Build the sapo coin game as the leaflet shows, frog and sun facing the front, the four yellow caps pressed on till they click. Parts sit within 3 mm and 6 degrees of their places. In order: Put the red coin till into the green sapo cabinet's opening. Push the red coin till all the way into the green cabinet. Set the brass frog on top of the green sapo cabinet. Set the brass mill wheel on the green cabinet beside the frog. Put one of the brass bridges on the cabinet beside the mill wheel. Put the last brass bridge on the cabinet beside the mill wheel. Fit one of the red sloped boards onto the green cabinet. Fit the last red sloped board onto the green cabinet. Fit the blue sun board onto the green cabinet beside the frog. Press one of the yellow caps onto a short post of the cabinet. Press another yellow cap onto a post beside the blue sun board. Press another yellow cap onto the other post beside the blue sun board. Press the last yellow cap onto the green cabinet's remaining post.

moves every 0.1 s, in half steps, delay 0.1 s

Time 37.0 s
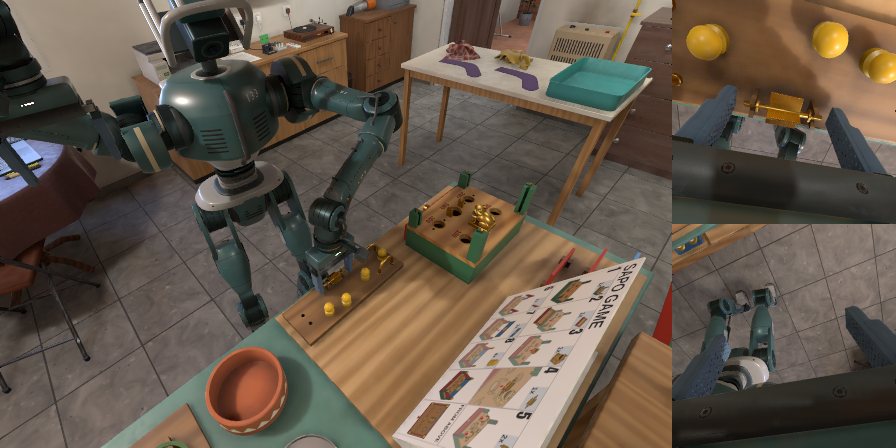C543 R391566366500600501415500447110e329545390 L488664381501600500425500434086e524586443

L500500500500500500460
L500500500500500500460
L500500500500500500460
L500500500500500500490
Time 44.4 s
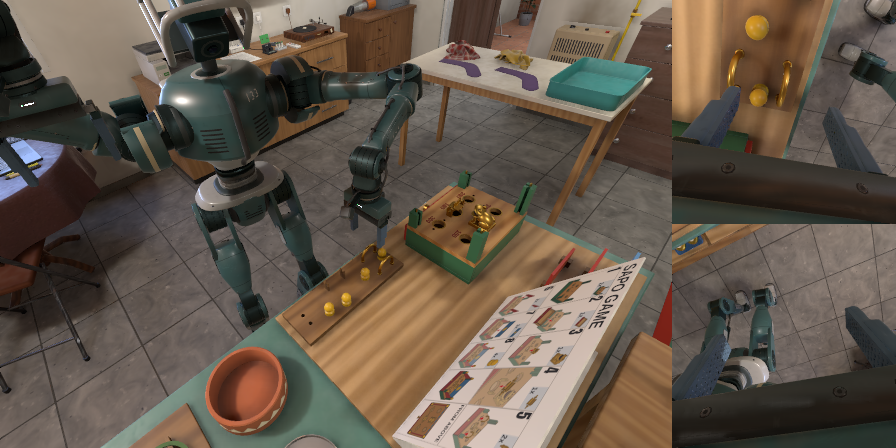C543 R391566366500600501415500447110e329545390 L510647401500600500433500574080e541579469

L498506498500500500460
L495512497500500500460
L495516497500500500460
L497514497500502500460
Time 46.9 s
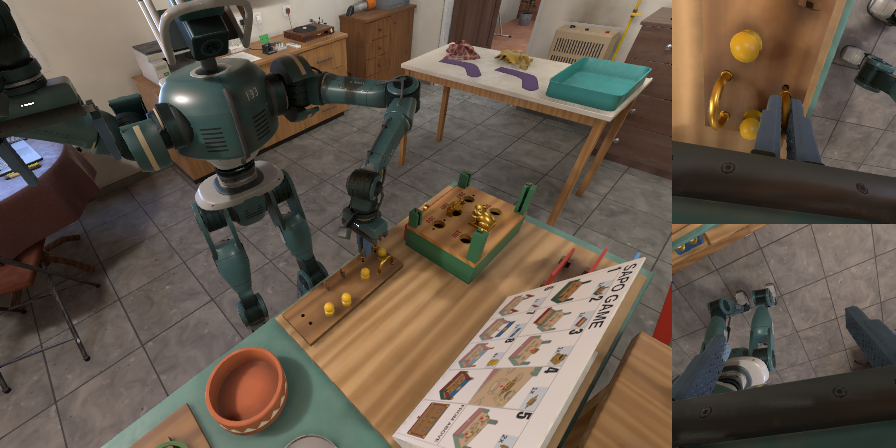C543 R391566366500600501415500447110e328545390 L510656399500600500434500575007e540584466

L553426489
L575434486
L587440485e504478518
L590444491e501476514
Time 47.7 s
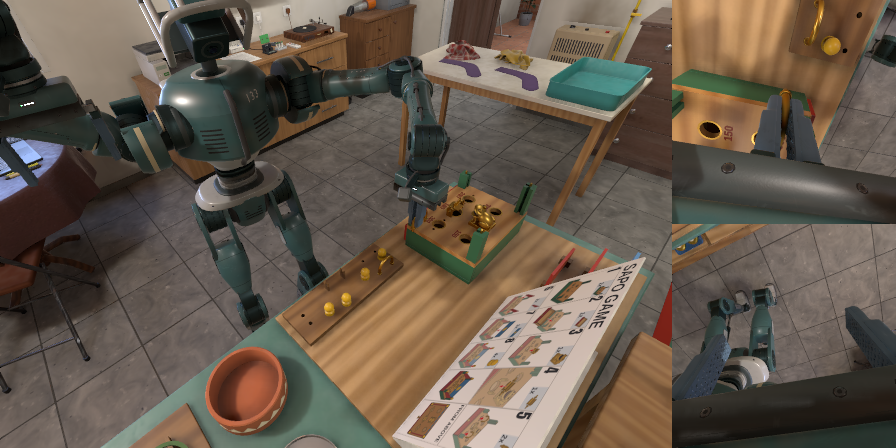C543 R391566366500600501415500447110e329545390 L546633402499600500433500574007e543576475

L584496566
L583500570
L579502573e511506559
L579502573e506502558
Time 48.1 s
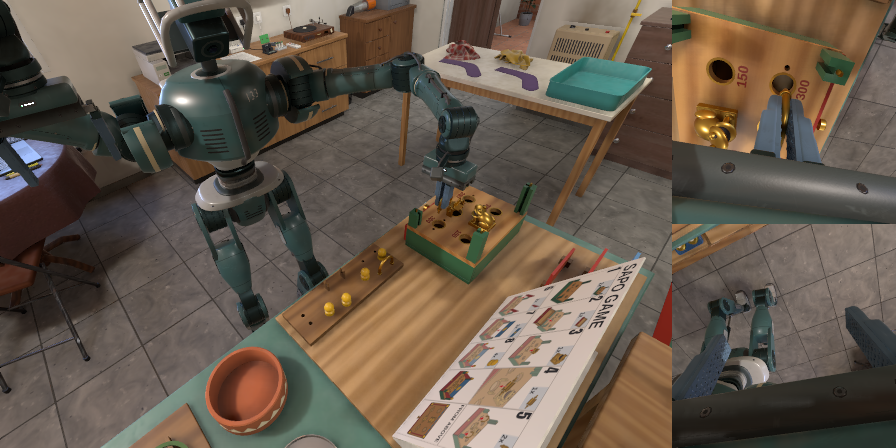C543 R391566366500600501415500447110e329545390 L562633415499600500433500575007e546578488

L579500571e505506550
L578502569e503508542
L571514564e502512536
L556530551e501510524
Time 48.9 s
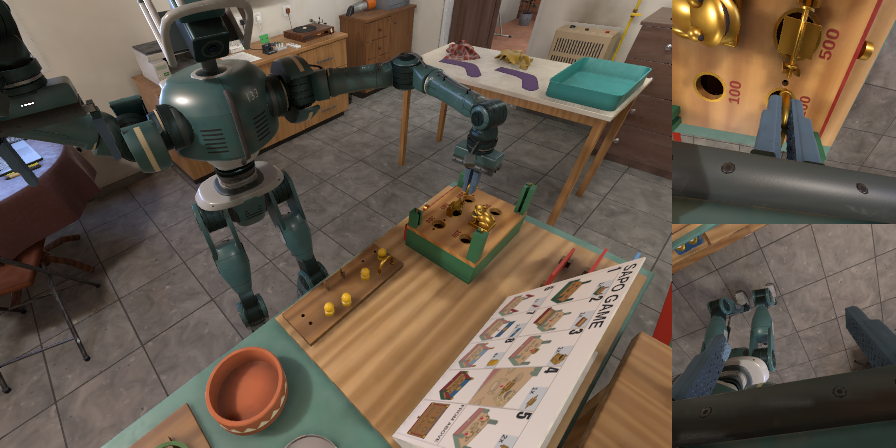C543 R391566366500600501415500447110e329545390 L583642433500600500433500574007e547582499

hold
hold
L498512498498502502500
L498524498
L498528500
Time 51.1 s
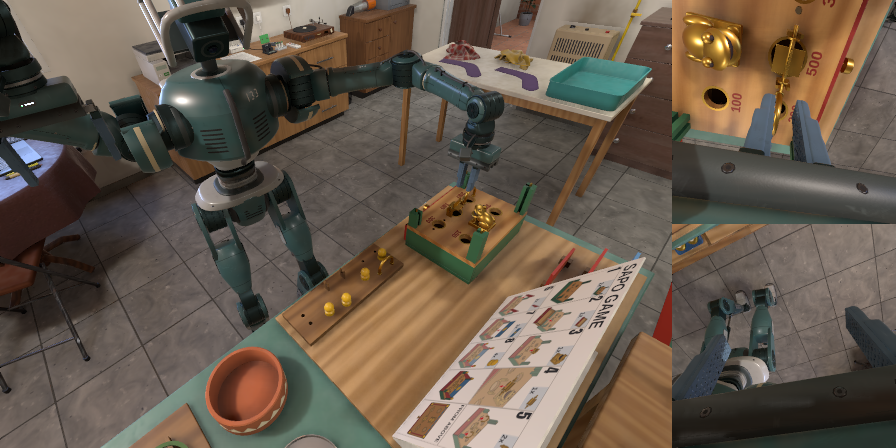C543 R391566366500600501415500447110e329545390 L573634426498600499434500575018e547579497

L413502439e497494466
L413500439500500498500e495492460
L415500438
L415502438
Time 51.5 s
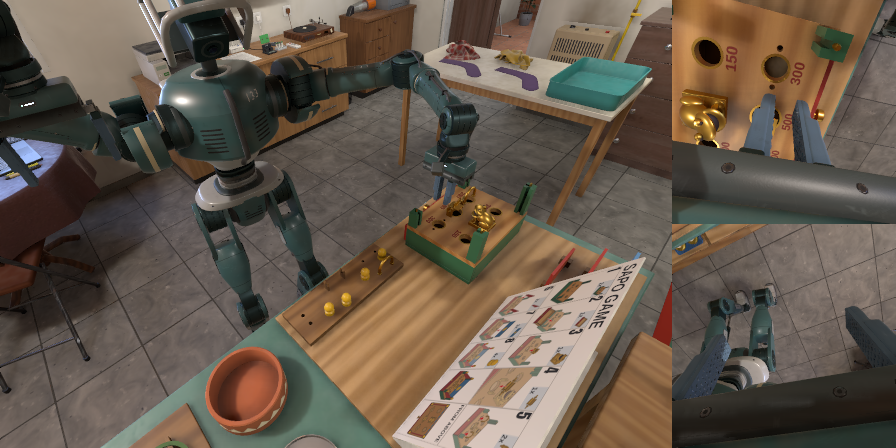C543 R391566366500600501415500447110e329545390 L555634414500600499434500575018e546577488

L416508440
L416518442500500500500
L418526442e482502434
L422536443e479506433
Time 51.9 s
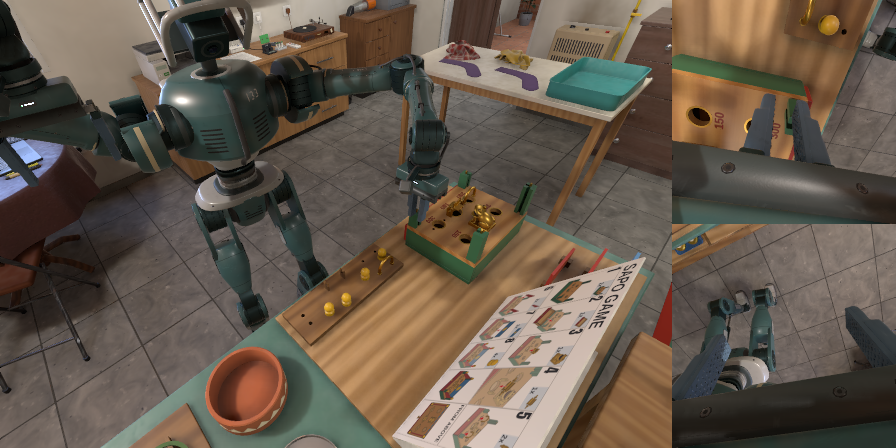C543 R391566366500600501415500447110e329545390 L536637401500600499434500575018e543577475

L427544448500500500500e478514437
R500500500 L440542458e478512445
L457532470e483514461
L478514484e492510481
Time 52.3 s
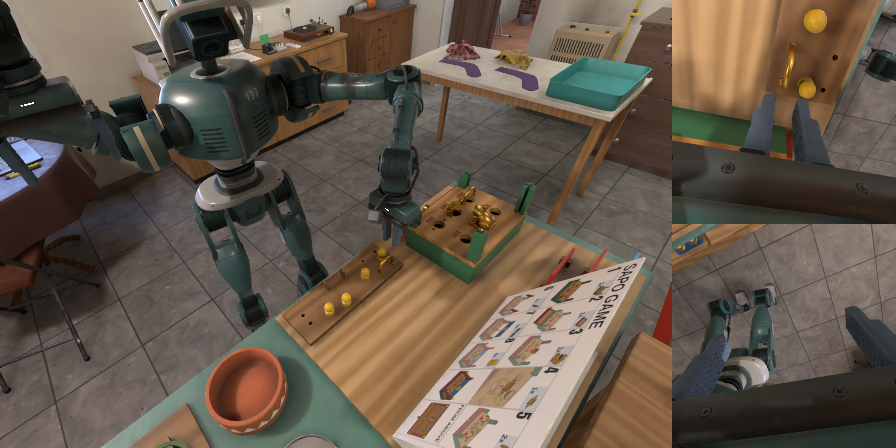C543 R391566366500600501415500447110e329545390 L522645391500600500434500575018e538580463

L493506495500500500500e496502493
hold
hold
L497522495
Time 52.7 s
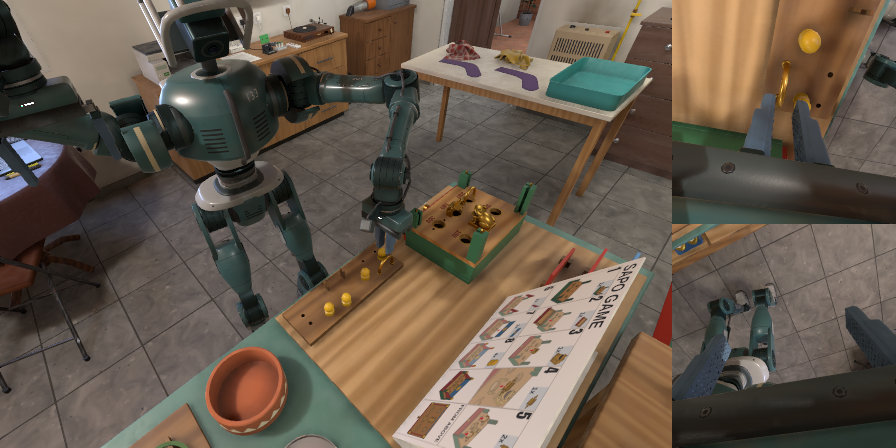C543 R391566366500600501415500447110e329545390 L520647390500600500434500575018e538580462

L492546490500498500500
L490562492
L495560495
L500554498
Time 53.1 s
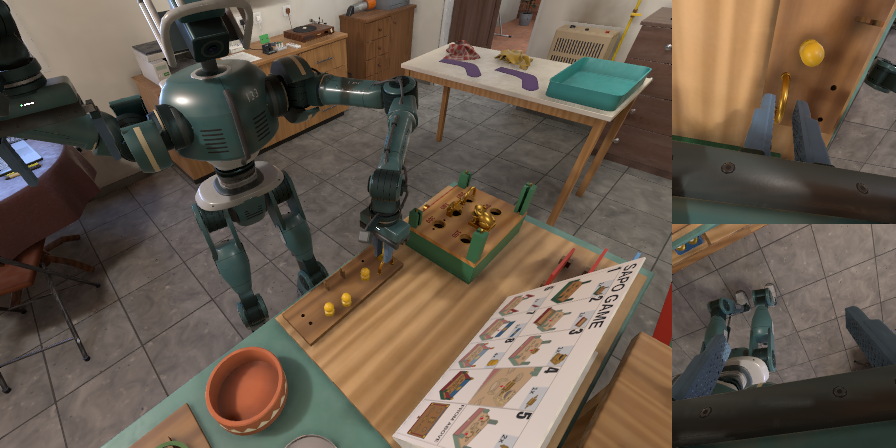C543 R391566366500600501415500447110e329545390 L519656388500600500433500574018e537586459

L500544500
L500526500
L500508500
hold
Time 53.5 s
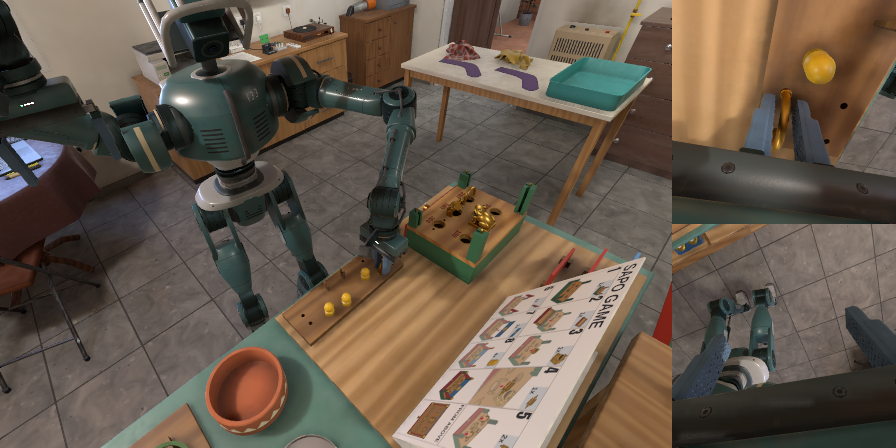C543 R391566366500600501415500447110e329545390 L519664388500600500433500574018e536589459

hold
L500500500500500500482
hold
hold
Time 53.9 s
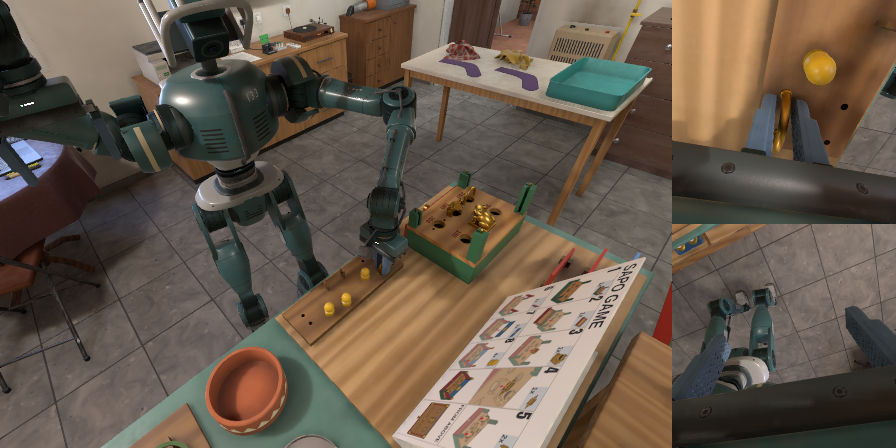C543 R391566366500600501415500447110e329545390 L519664388500600500433500574008e536589459

hold
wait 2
L500490500
Re500500500 L500472500e500480502
L506450501e503472505
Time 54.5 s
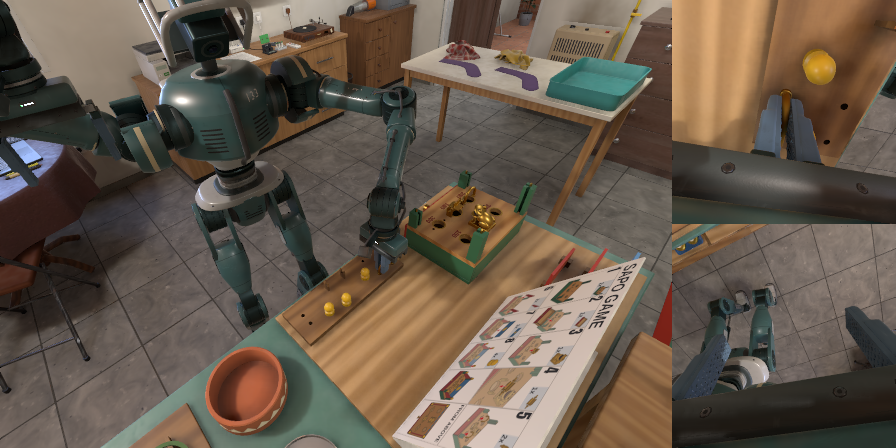C543 R391566366500600501415500447110e329545390 L519661388500600500433500574007e536588459

L513434503e507468515
L530426508e509464523
L554428515
L571442524500502500500
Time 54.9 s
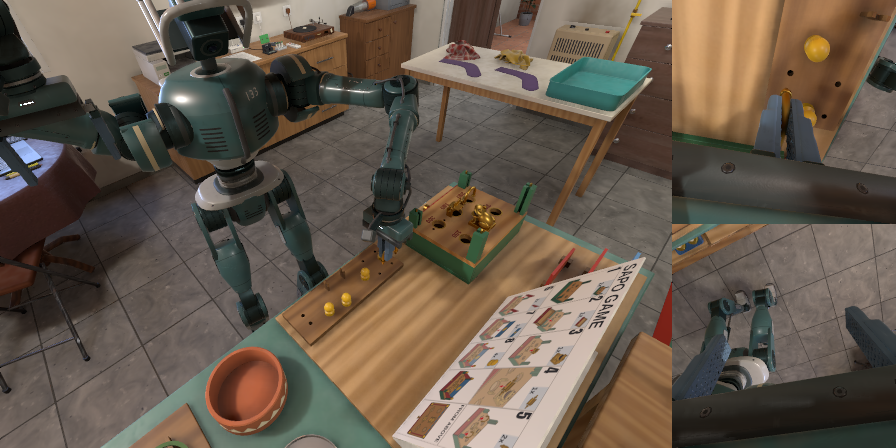C543 R391566366500600501415500447110e329546390 L523649389500600500433500574007e538581463

L578452530
L578470540
L573486546e518494547
L568498551e517496552
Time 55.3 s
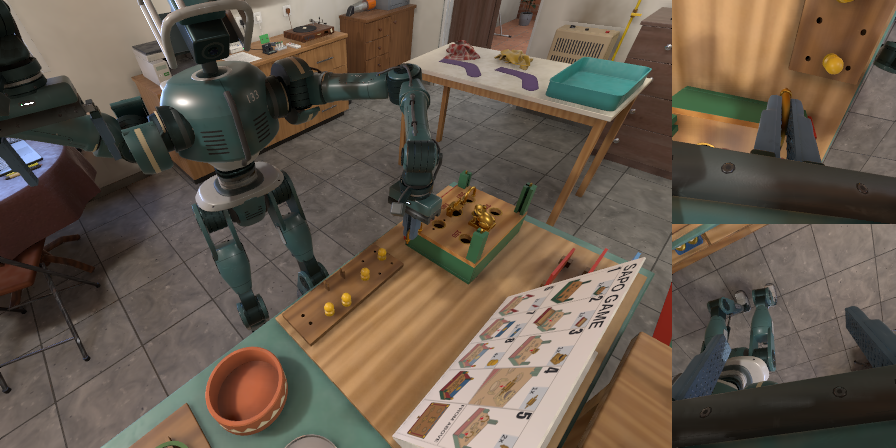C543 R391566366500600501415500447110e329545390 L540640396500600499434500575007e542579473

L564508552
L558512549
L548510541
L533508528
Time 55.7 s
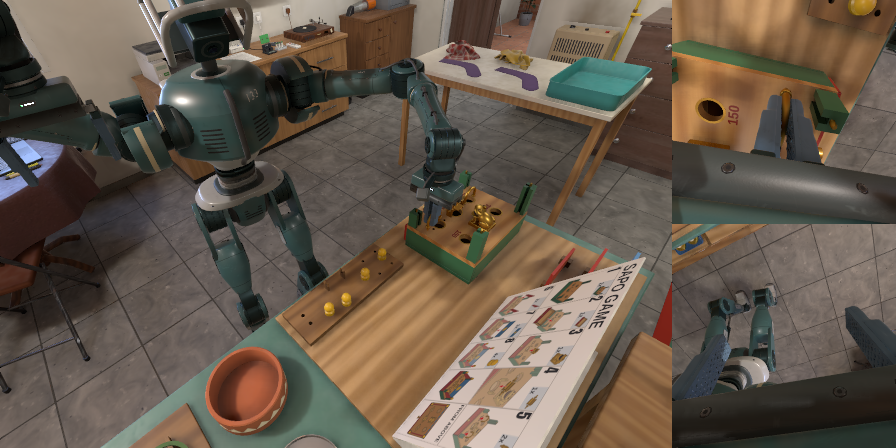C543 R391566366500600501415500447110e329545390 L553641407500600499434501575007e545580483

L513504514
L503500503
hold
hold
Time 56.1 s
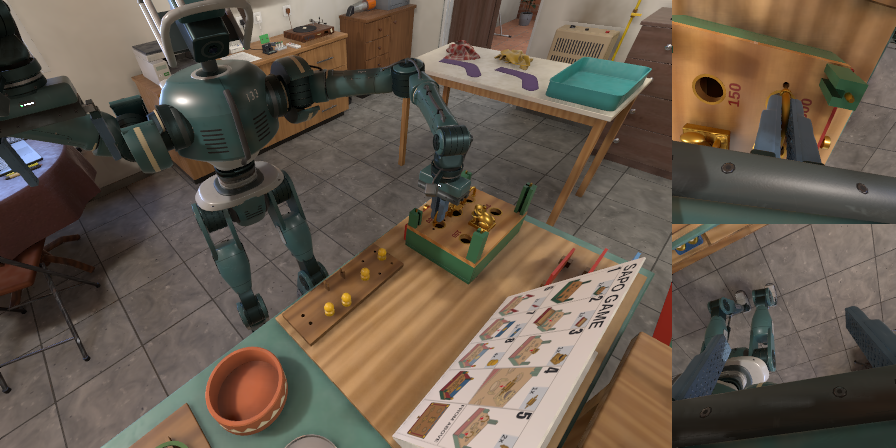C543 R391566366500600501415500447110e329545390 L556642409500600499434501575007e546581484

L500512500
L498524500500500502500
L498530500
L500524500
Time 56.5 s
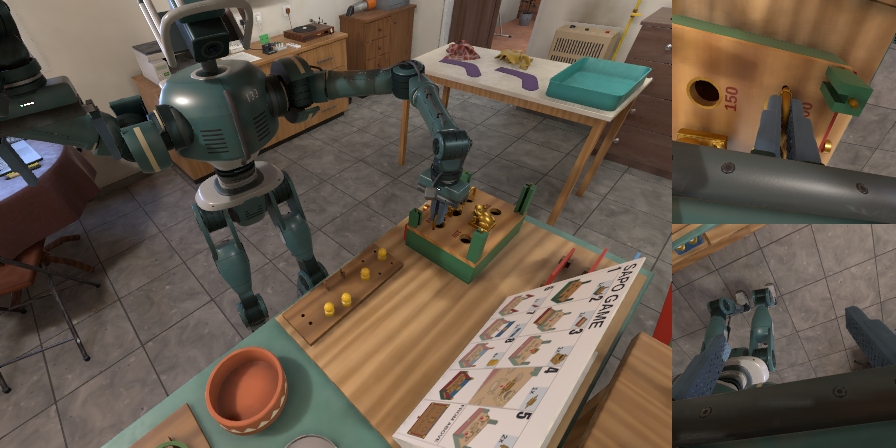C543 R391566366500600501415500447110e329545390 L556646409499600500434500575007e546583484

L500514500
hold
hold
hold
L500502500498500500511
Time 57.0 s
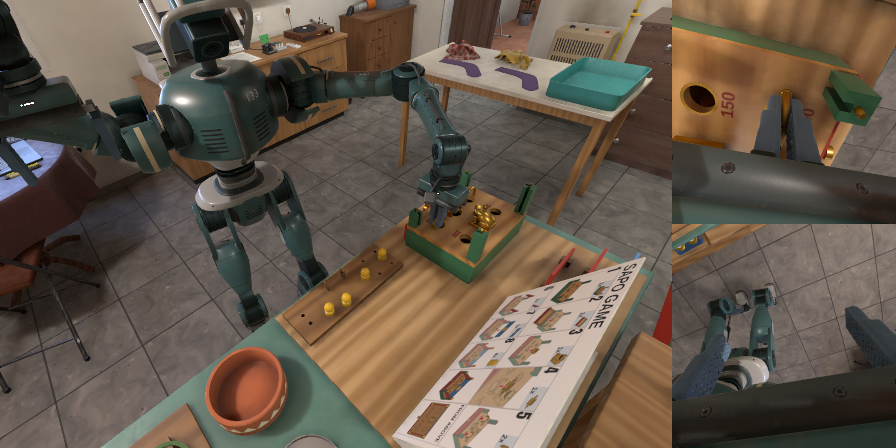C543 R391566366500600501415500447110e329545390 L556648409499600500434500575007e546583484

hold
hold
hold
L500484500
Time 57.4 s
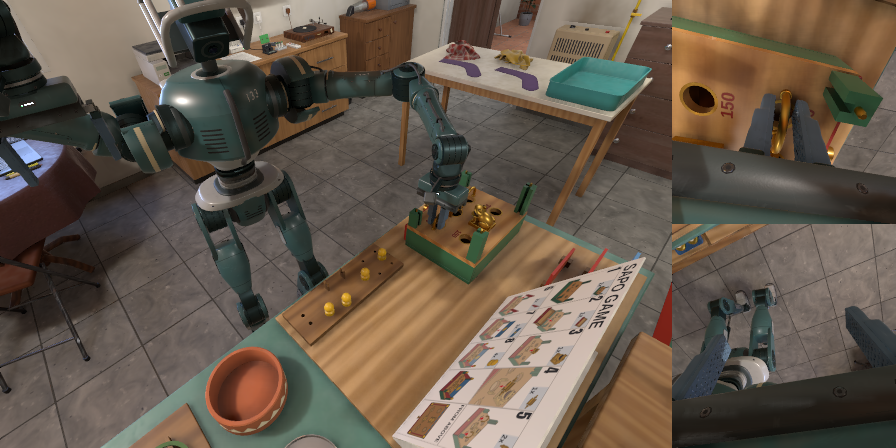C543 R391566366500600501415500447110e329545390 L556648409499600499434500575018e546583484

L500458500e498476502
L500430498
L500408498
L500408500
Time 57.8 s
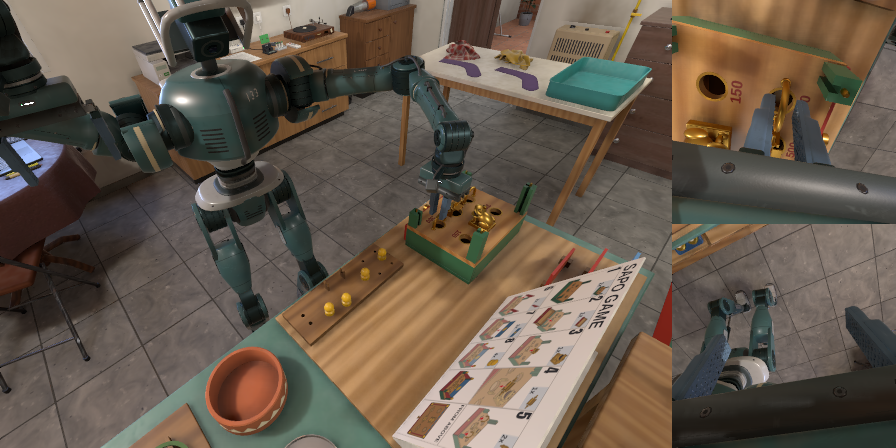C543 R391566366500600501415500447110e329545390 L556634409499600499434501575018e545578485

L500424500
L500452500
hold
L500496500
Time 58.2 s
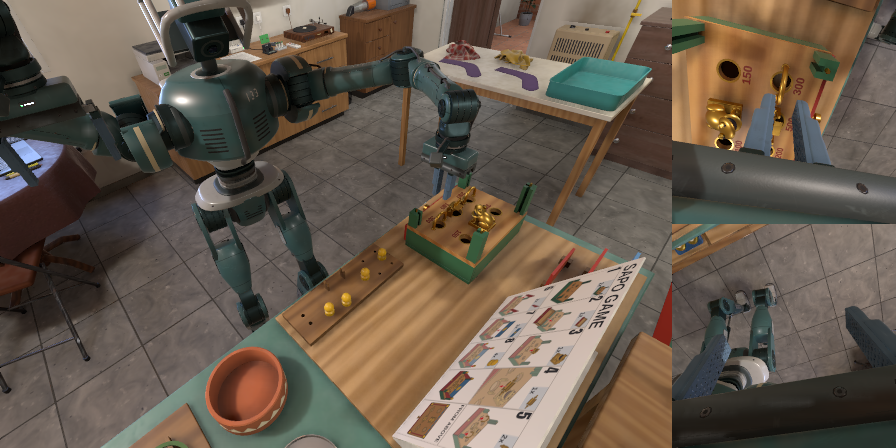C543 R391566366500600501415500447110e329545390 L556623409499600499434501575018e545574484

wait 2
B500501499
B499504494
B498509487
B497514481
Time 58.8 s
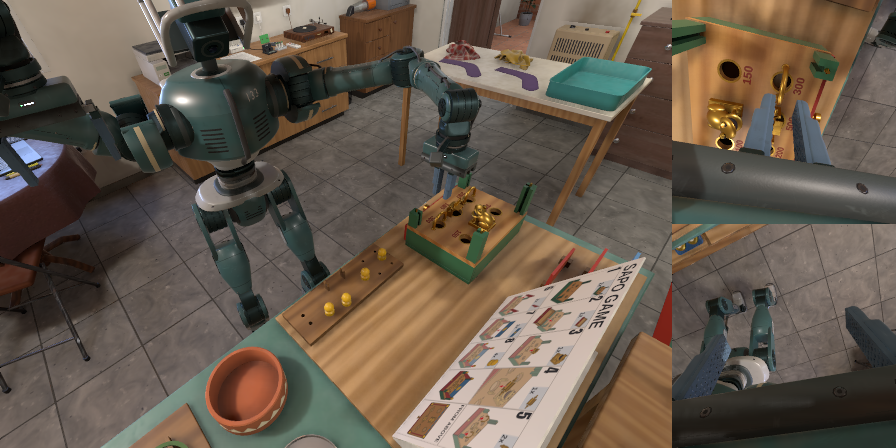C543 R390566367500600501415500448110e328545393 L556623408499600499435500576018e546574483

B496518475
B495521469
B494525463
B494529458
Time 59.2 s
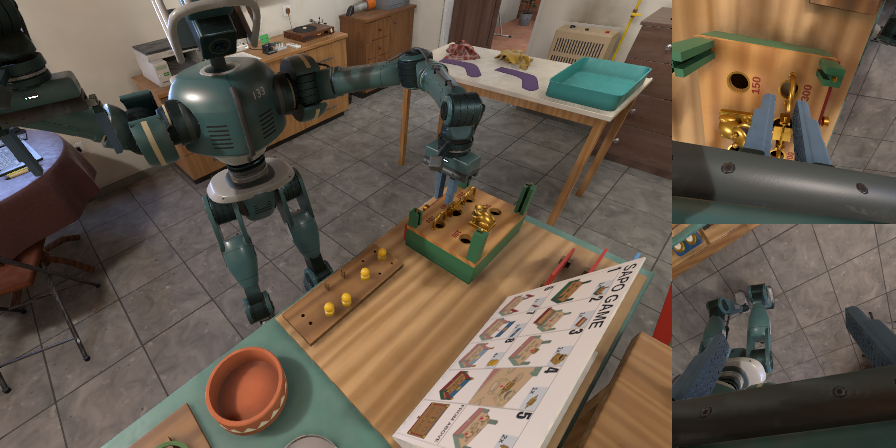C543 R387566375500600501411500455110e328545407 L556623403499600499441500581018e553574478

B493532454
B493534450
B492536447
B492537445
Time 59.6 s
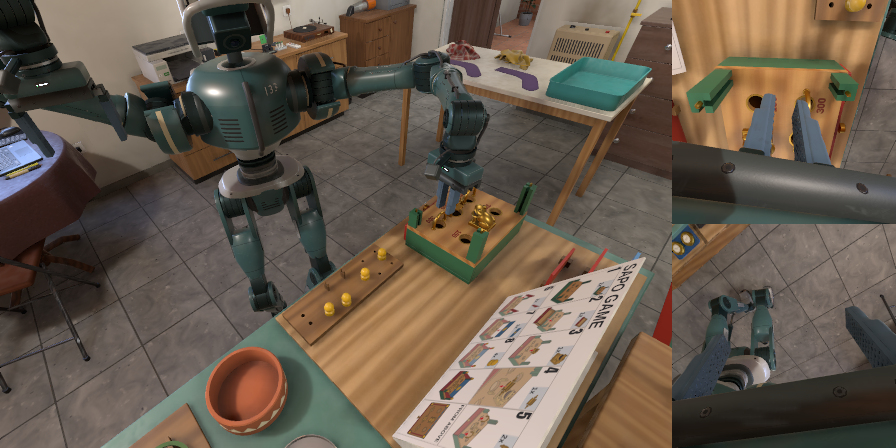C543 R384566390500600501405500468110e329545431 L554623394499600499453500588018e562574468

B492538444
B493539444
B492538444
B492538445
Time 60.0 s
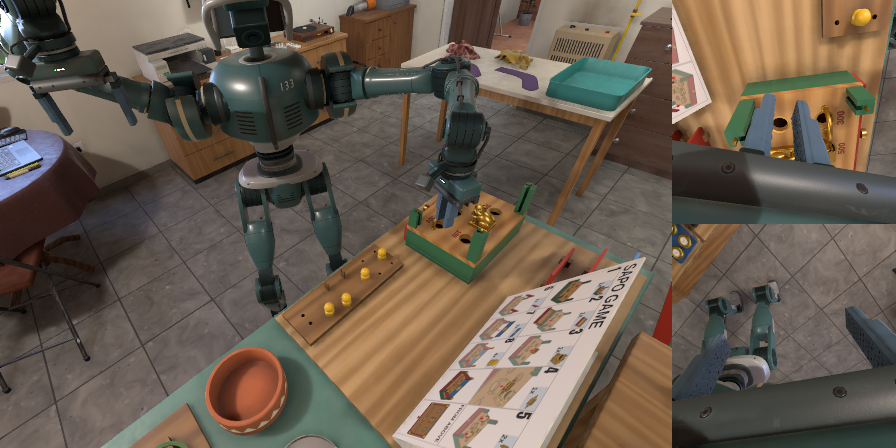C543 R382566408500600501401500484110e335545457 L550623383499600499468500595018e570574454

L500500500 B492536447
B493534450
B494532453
B494530457
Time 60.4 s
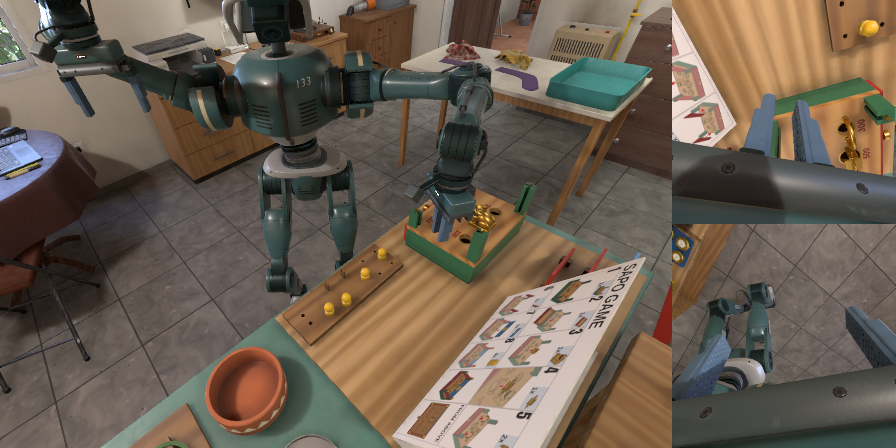C543 R383566424500600500400500500110e344545480 L545623373499600499483500599018e576574441

B494526462
B495522467
B496518473
B496514479
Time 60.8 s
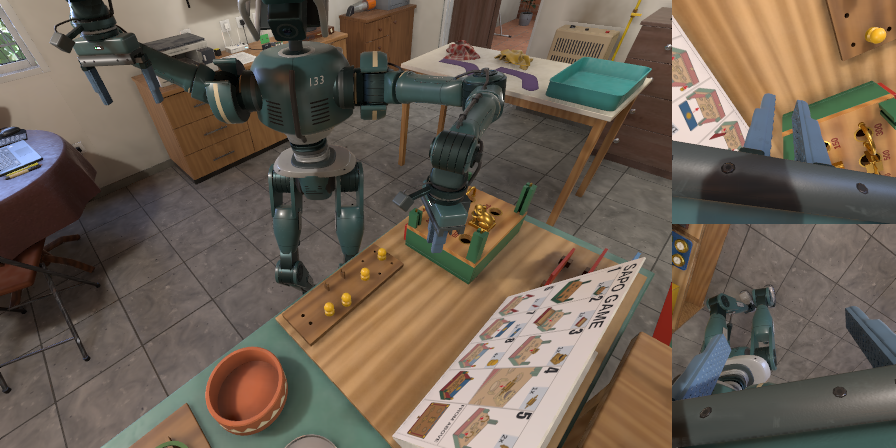C543 R385566437500600500401500512110e351545494 L540623367499600500495500600018e579574432

B497509486
B499505492
hold
B500501499
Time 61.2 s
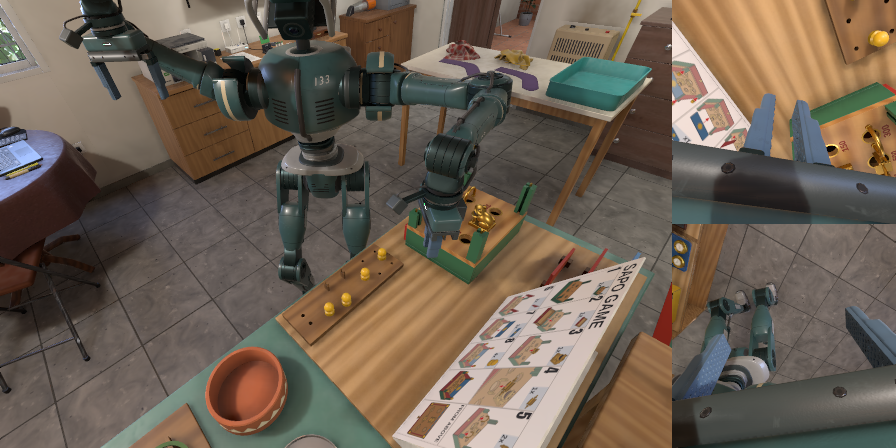C543 R386566440500600500401500515110e354545498 L539623365499600500498500600018e579574429

B499502498
B499503496
B499504495
B499504494
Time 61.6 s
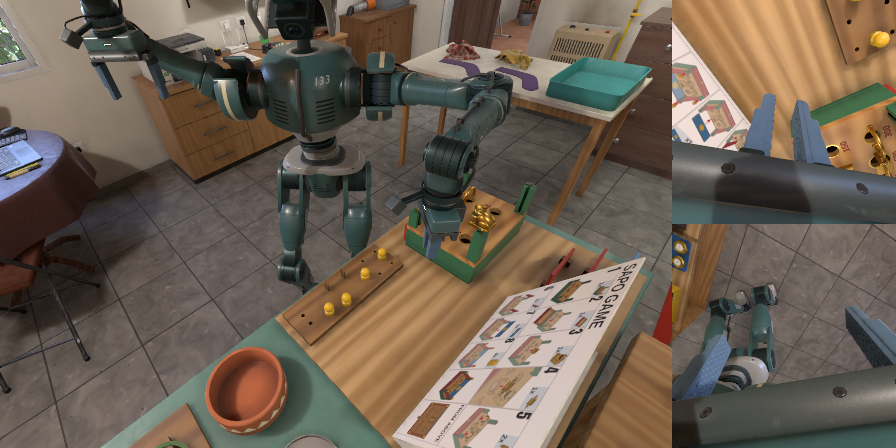C543 R386566441500600501401500515110e355545499 L539623365499600499499500600018e580574429

B499505492
B498506491
B498507490
B498508489
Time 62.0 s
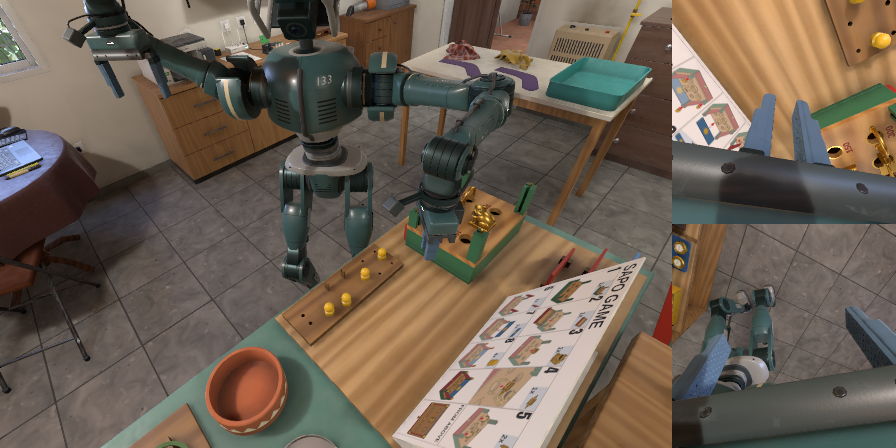C543 R387566443500600501402500518110e357545503 L538623364499600500501500600018e580574426

B498508488
B498509487
B498509486
B498510486
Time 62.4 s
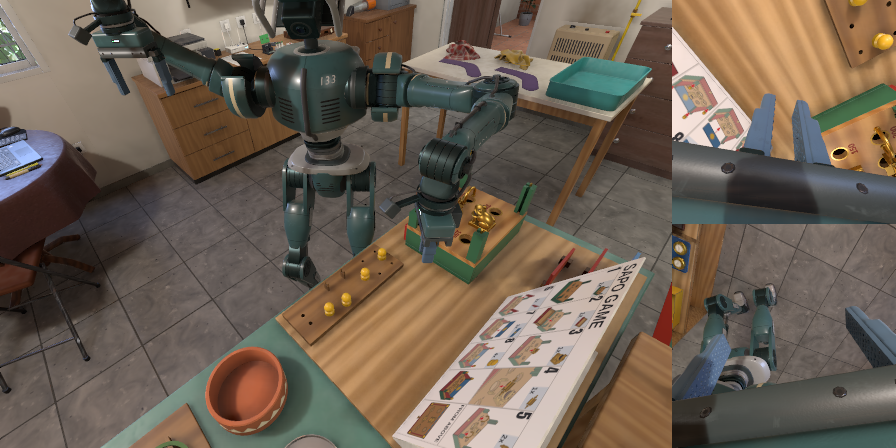C543 R388566447500600501402500521110e361545508 L536623362499600500505500600018e581574423

B497510485
B497510485
B498510484
B498511485
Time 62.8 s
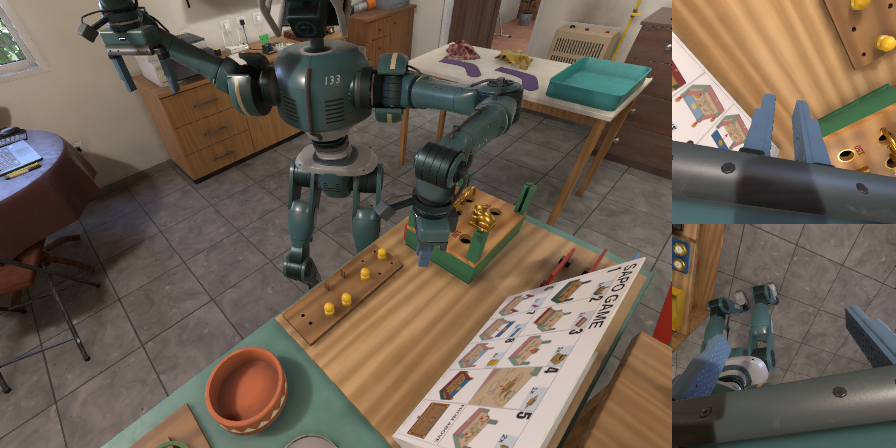C543 R390566451500600500403500526110e365545513 L534623360499600500509500600018e581574418

B497511484
B497511485
B497510484
B498510485
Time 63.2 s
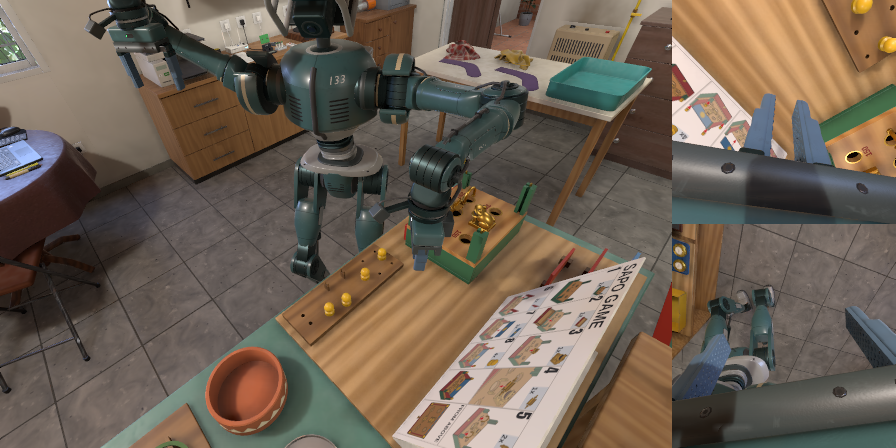C543 R392566456500600500405500530110e370545519 L532623358499600500514500599018e581574414

B498510485
B498510486
B497509487
B498508488
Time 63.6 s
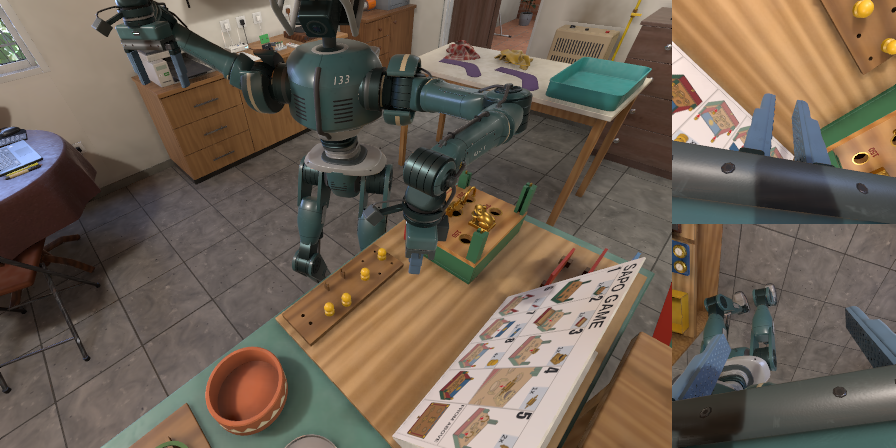C543 R394566460500600501406500534110e375545524 L529623356499600500518500598018e582574410

B498508488
B498508489
B498507490
B499506491
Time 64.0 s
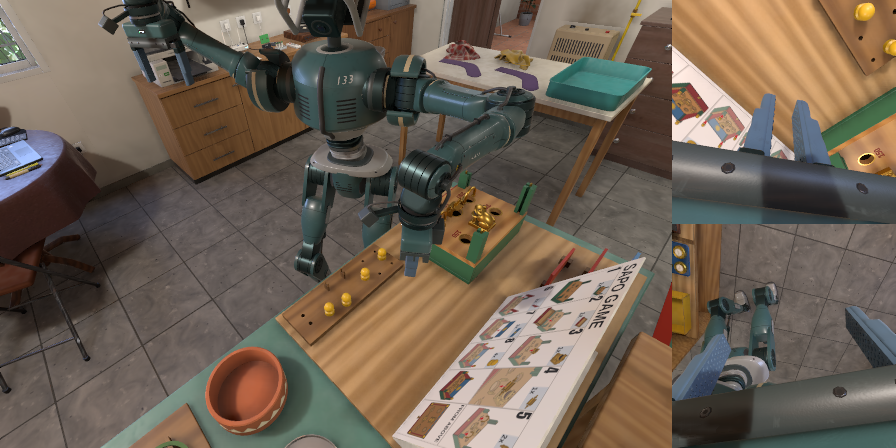C543 R396566463500600501407500538110e379545528 L527623354499600500522500598018e582574407

B499505492
B499504494
B499503495
B499502496
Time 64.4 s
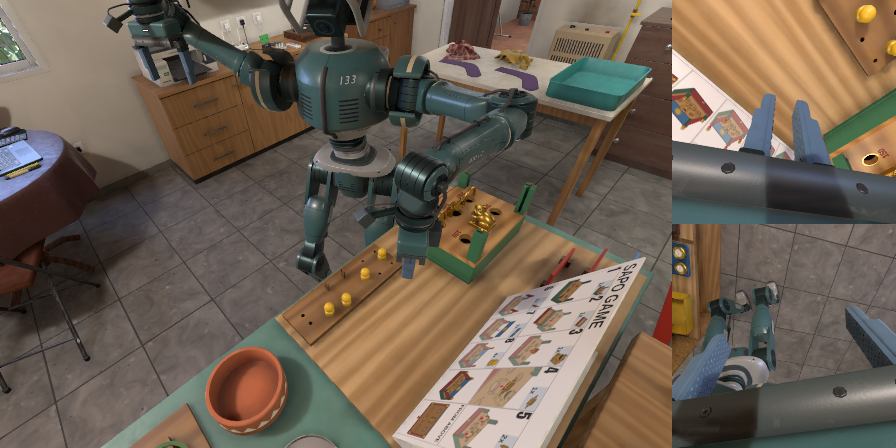C543 R397566465500600500408500540110e381545530 L526623353499600500524500597018e581574405

B500502498
hold
hold
hold
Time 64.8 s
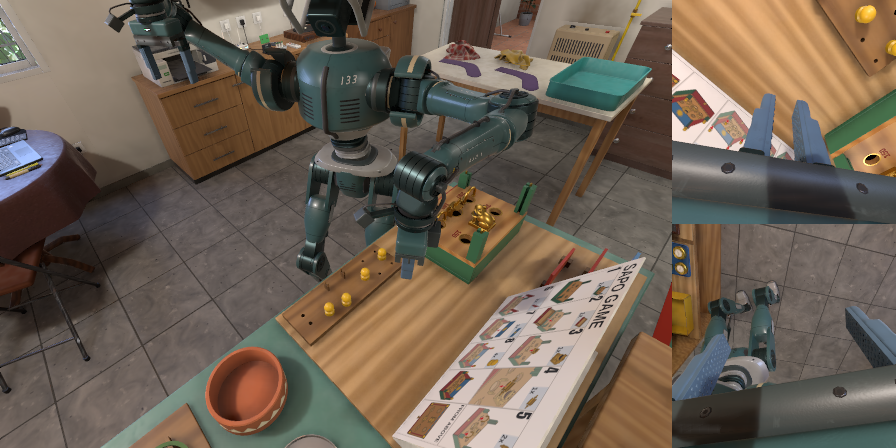C543 R397566465500600501408500540110e382545530 L526623353499600500524500597018e581574405

hold
hold
hold
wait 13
L526502509500492498500
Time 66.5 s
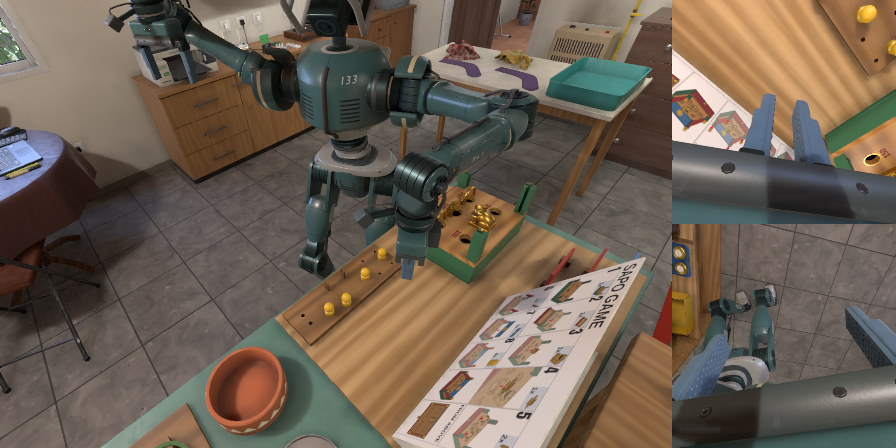C543 R397566465500600500408500540110e382545530 L526623353499600500524500597018e581574405

L555504519501484496500
L581506525501478496500
L593506531503474495500
L601506533503472493500
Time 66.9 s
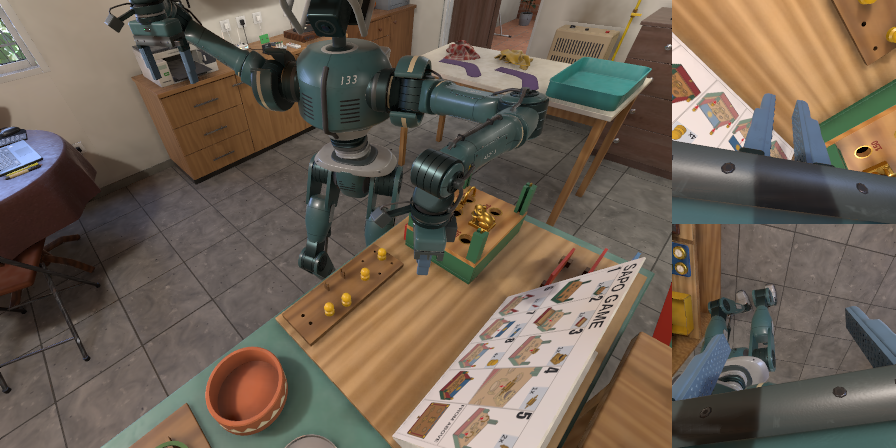C543 R397566465500600500408500540110e382545530 L539624357501600500512500599018e593576411

L601506533503472493500
L601508533503472493500
L601508533503472493500
L599506534503472493500
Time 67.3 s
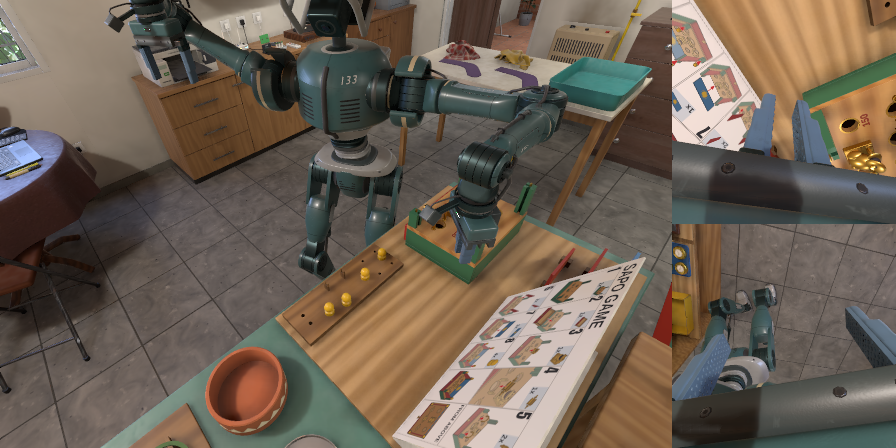C543 R397566465500600501408500540110e382545530 L561626364506600503491498600018e607580422

L601506533502472491500
L601508533502472491500
L601508533503472493500
L599510532503472493500
